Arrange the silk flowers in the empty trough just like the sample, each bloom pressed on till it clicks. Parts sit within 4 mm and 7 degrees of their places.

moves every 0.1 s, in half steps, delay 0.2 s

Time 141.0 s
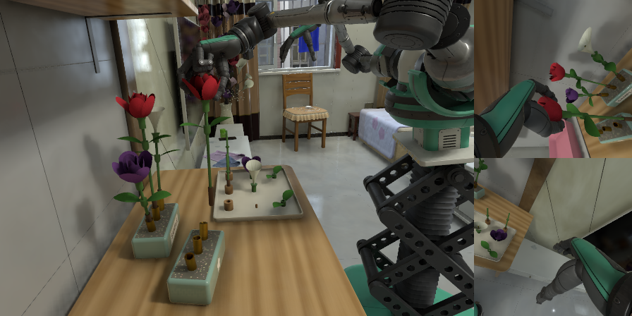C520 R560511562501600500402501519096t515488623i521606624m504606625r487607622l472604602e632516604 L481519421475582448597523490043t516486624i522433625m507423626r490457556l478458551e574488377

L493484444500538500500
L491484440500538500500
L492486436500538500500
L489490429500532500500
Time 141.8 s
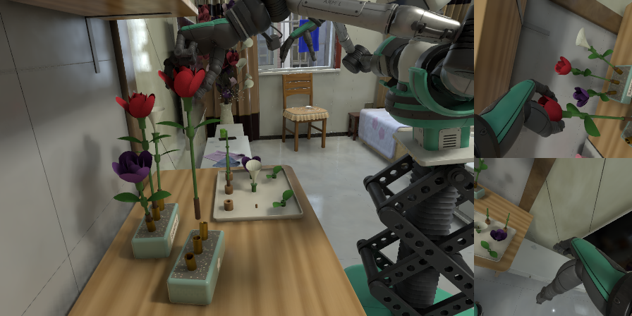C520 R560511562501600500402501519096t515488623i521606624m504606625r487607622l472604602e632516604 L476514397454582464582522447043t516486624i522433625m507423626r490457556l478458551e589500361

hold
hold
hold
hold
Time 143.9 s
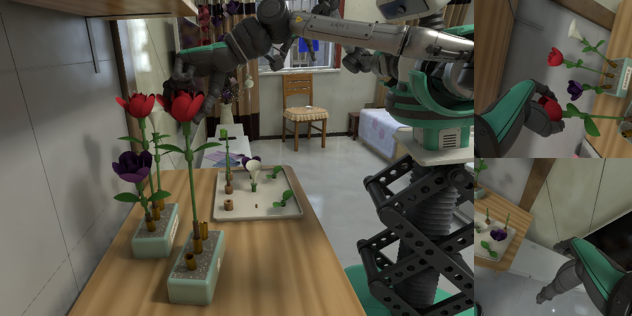C520 R560511562501600500402501519096t515488623i521606624m504606625r487607622l472604602e632516604 L476524392454582466580522445043t516486624i522433625m507423626r490457556l478458551e592505358

L500510502498506500500
L500510502500508500500
L500510502500506500500
L500510502498504500500
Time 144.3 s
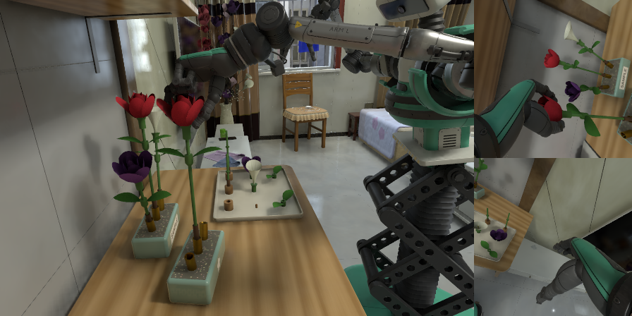C520 R560511562501600500402501519096t515488623i521606624m504606625r487607622l472604602e632516604 L476526392452581467577521440043t516486624i522433625m507423626r490457556l478458551e592505358

L502512502
L502512502500502500500
L500510500
L500500500
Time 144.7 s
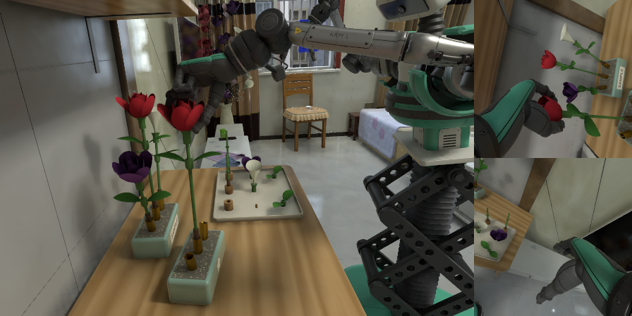C520 R560511562501600500402501519096t515488623i521606624m504606625r487607622l472604602e632516604 L476529393451581467576521438043t516486624i522433625m507423626r490457556l478458551e592505357

L500498498
hold
hold
hold
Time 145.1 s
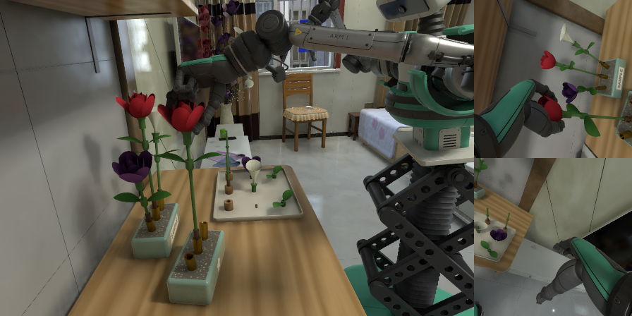C520 R560511562501600500402501519096t515488623i521606624m504606625r487607622l472604602e632516604 L476529393451581468576521438043t516485624i522433625m507423626r490456556l478458551e593506357

hold
Lt499492499m500503499
L500496500t500497500i500501500m500501500
Lt500501500i500499500m500499500
L500496500t500501500
L500494500t500502500i500498500m500498500
L500492500t500502500i500497500m500497500
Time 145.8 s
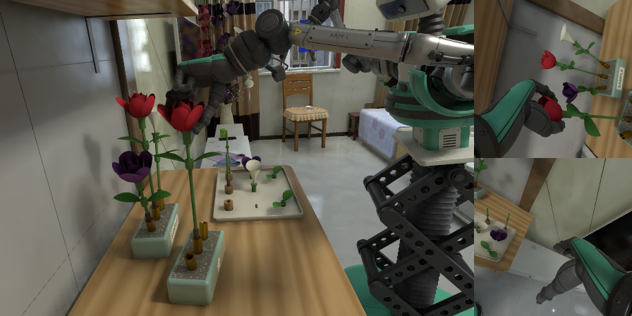C520 R560511562501600500402501519096t515488623i521606624m504606625r487607622l472604602e632516604 L476529393451581468576521438045t517487625i522432625m507422626r490457556l478458551e593506357

L500492500t500504500i500494500m500495500r500500501
L502492500t499509499i500484500m499491499r500500503l500501501
L502492500t499513499i501479500m499487499r500502506l501502505
L500492500t499515500i501478500m499485499r500501503l500502504
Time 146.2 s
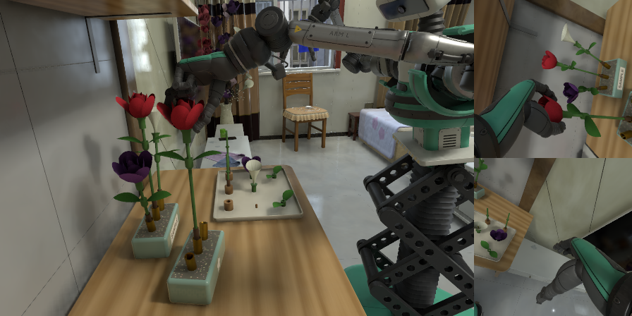C520 R560511562501600500402501519096t515488623i521606624m504606625r487607622l472604602e632516604 L476528393451581468576521438053t517490625i522427625m507418626r490457557l478458551e592505358

L500494500t499516499i501483500m500483500r500502505l501501506
L500494500m500488500r500502504
L500494500t500505499i501496500l501500504
L500492500i501496499r500500502l500500502
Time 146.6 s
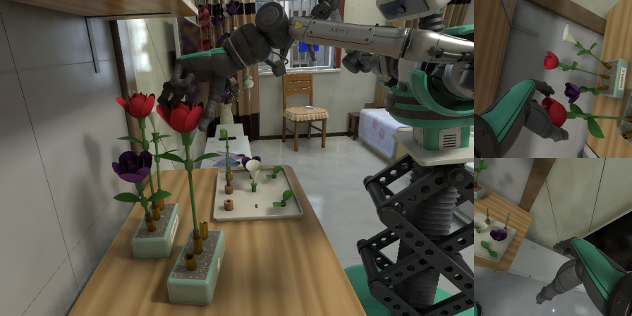C520 R560511562501600500402501519096t515488623i521606624m504606625r487607622l472604602e632516604 L476526393451581468576521438095t515509624i523401626m507398625r490459563l479461556e592505358

L502492500
L502494500r500500501
L500494500
L500494500i500499500
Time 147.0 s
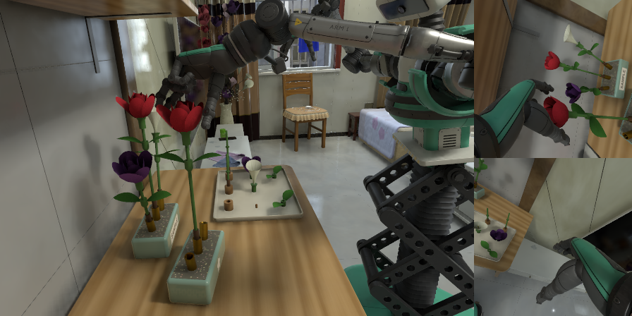C520 R560511562501600500402501519096t515488623i521606624m504606625r487607622l472604602e632516604 L476525393451581468576521438096t515512623i524396625m507395625r490460565l479461559e592505358

L500492500
L500492500
L500492500
L500494500
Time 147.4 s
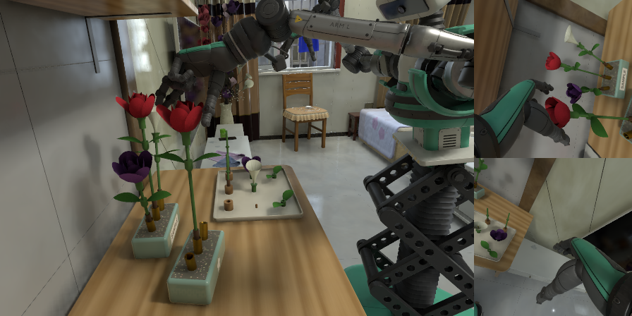C520 R560511562501600500402501519096t515488623i521606624m504606625r487607622l472604602e632516604 L476524393451581468576521438096t515512623i524394624m507395625r490460566l479461559e592505358

L500492500
hold
L502496500
hold
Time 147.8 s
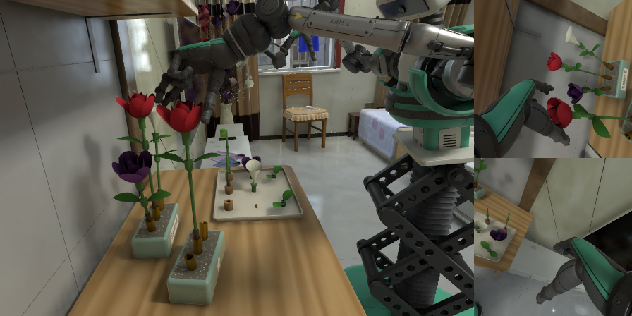C520 R560511562501600500402501519096t515488623i521606624m504606625r487607622l472604602e632516604 L476522393451581468576521438096t515512623i524395624m507395625r490460566l479461559e592504358

L500498500
hold
L500496500t500498501i500503501m500503500
L502478500t500492501i500508501m500509500
L502458500t500488501i500512501m500512500
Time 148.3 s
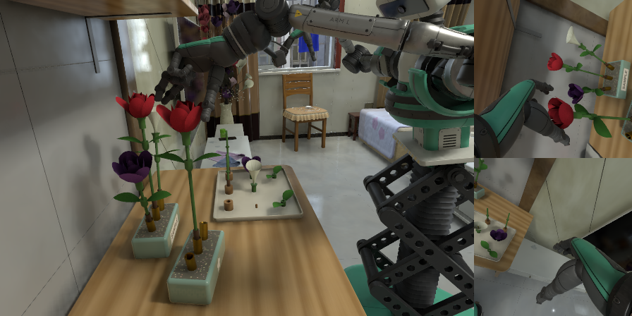C520 R560511562501600500402501519096t515488623i521606624m504606625r487607622l472604602e632516604 L476522393451581468576521438096t515512623i524395625m507395625r490460566l479461559e592504358

L505450505t500487501i500511500m500512500
L515454510i500510499m500512500
L530468525i500510500m500512500
L546488540500500498500t500497498i500511500m500512500
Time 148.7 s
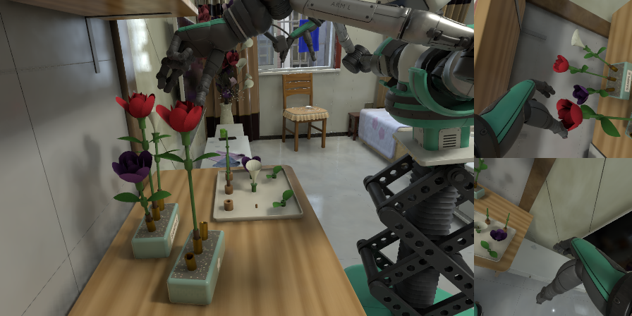C520 R560511562501600500402501519096t515488623i521606624m504606625r487607622l472604602e632516604 L476514393451581468576521438075t515498627i524408626m507408625r490460566l479461559e591502359

L559516552503500496500t500493499i500512500m500512500
L563544561503498494500t500490500i500512500m500512500
L557566562503498492500t500489500i500512500m500510500
L551576561506498491500t500489500i500505500m500505500
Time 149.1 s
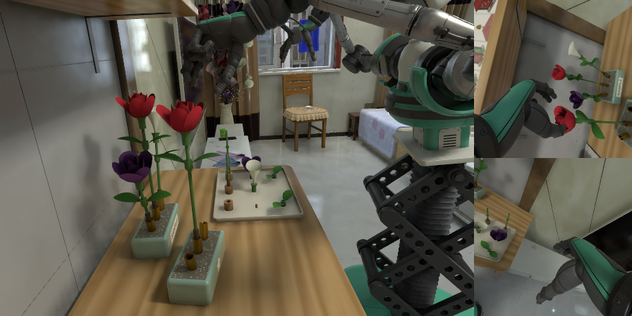C520 R560511562501600500402501519096t515488623i521606624m504606625r487607622l472604602e632516604 L487514402452582469576521438054t515492624i524423626m506424625r490460566l479461559e593503357

L546584556508498489500t500489500i500504500m500503500
L544586556508498487500t500498500i500503500m500502500
L542586555506498487500t500488498i499509498m500508498r500500498l500500499e500502502
L540586555506500489500t500497500i500501500m500501500r499500500l500501500e493500503
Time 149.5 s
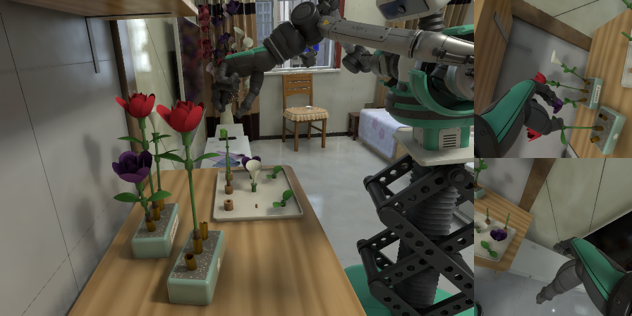C520 R560511562501600500402501519096t515488623i521606624m504606625r487607622l472604602e632516604 L498530415458586471578518440033t515479625i524431626m506431625r490460566l479461559e596507356

L540584555508500489500t500492498i500502499m500502499r500499500e489500506
L542588553508498487500t500501501i500496501m500496501r500500501
L540586555506498489500
L542586555506498489500
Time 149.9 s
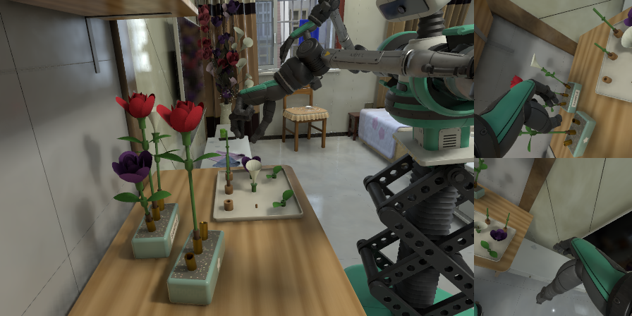C520 R560511562501600500402501519096t515488623i521606624m504606625r487607622l472604602e632516604 L508551428467591476580514442022t516472623i524435625m506435624r490460566l478461559e594508356

L544584558506498489500
L543582559508498489500
L543580559508498489500
L545580560508498489500e450496533
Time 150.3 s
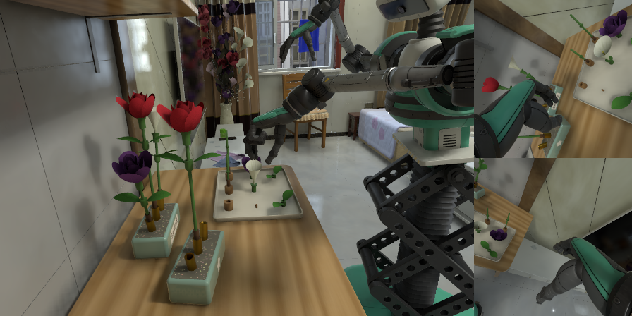C520 R560511562501600500402501519096t515488623i521606624m504606625r487607622l472604602e632516604 L517569440475595479582509444027t515474625i523433626m507432625r490460566l478461559e587508360

L545580560506498491500e445502540
L545578560505500493500e444514546
L542578555503500494500e446524548
L535574546e449528551
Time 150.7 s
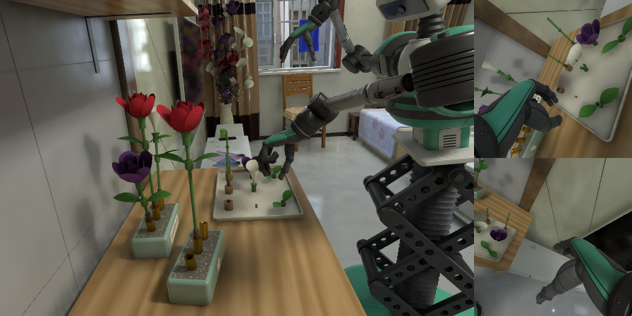C520 R560511562501600500402501519096t515488623i521606624m504606625r487607622l472604602e632516604 L526584451482597483583506445027t515474625i523433626m507432625r490460566l478461559e578509366

L525562532e464526537
L516546517
L505524507502500500500
hold
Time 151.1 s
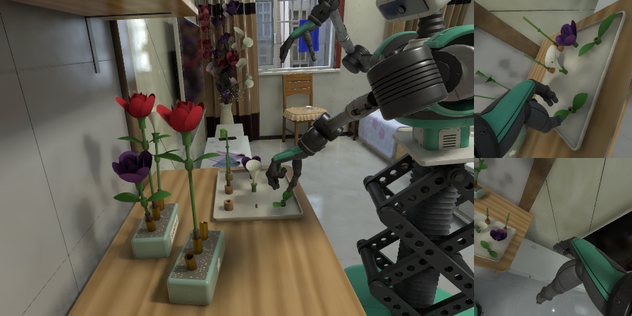C520 R560511562501600500402501519096t515488623i521606624m504606625r487607622l472604602e632516604 L533598460484597484584505445027t515474625i523433626m507432625r490460566l478461559e568514376

hold
hold
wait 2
L500500500
L500506500
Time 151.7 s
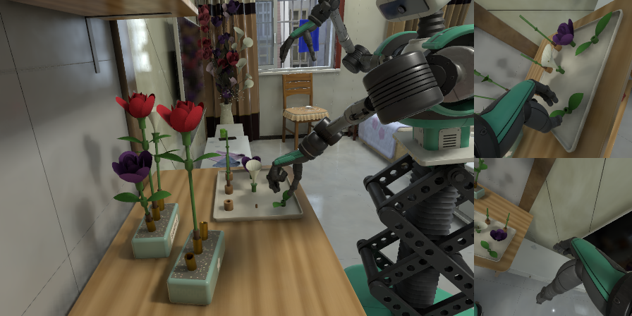C520 R560511562501600500402501519096t515488623i521606624m504606625r487607622l472604602e632516604 L533600460484597484584505445027t515474625i523433626m507432625r490460566l478461559e567516377

L502510502
L502510502
L502510502
L502510502
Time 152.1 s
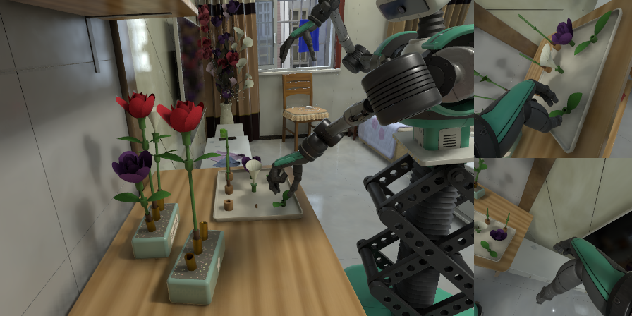C520 R560511562501600500402501519096t515488623i521606624m504606625r487607622l472604602e632516604 L533601460484597484584505445027t515474625i523433626m507432625r490460566l478461559e567516377

L502510502
L500510502
L500510502
L502510502
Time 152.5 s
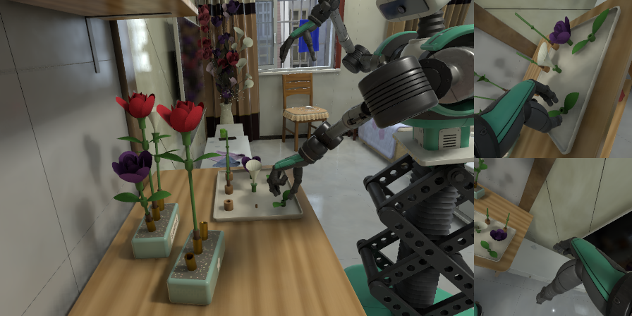C520 R560511562501600500402501519096t515488623i521606624m504606625r487607622l472604602e632516604 L534604461484597484584505445027t515474625i523433626m507432625r490460566l478461559e566518378

L502510500
L500510500
L500510500
L500510500
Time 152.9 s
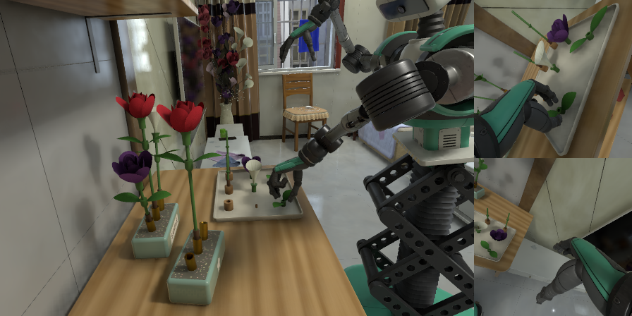C520 R560511562501600500402501519096t515488623i521606624m504606625r487607622l472604602e632516604 L534606461484597484584505445027t515474625i523433626m507432625r490460566l478461559e566519379

L500510500
L500510500
L500508500
hold
